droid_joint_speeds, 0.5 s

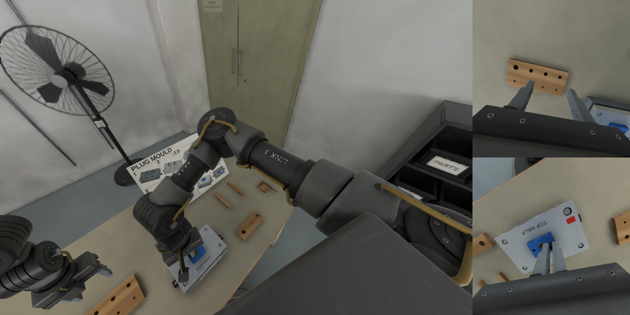R joints 89 -12 -115 109 -66 -8 -158, 338 34 119, 0 0 -100, -13 99 0, 7. L joints 96 45 -122 130 -66 -14 10, 379 300 147, 0 0 -100, 34 -94 0, 65. Torso joints 832. Base. Camera 124 -37 732, 65 -33 -69, -45 -89 0

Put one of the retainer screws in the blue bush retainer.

[-0.04, -0.01, -0.04, -0.04, 0.02, -0.03, -0.03, 1.00, 0.00, 0.00, 0.00, 0.00, 0.00, 0.00, 0.00, 0.41, 0.000, 0.000, 0.000, 0.000]
